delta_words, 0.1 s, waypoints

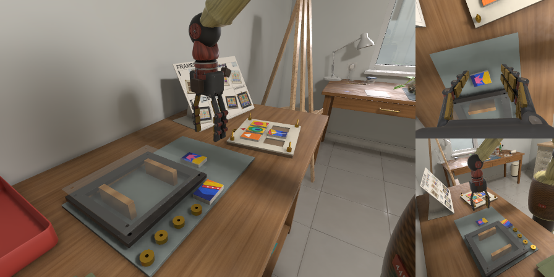R -3 272 609, 2 100 0, 72 -1 -70, 82. Base. Camera 1218, -1 44 90, 100 1 0

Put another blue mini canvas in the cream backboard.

R left 47 down 32 near 26 ccw 13 tipleft 1 B500500500
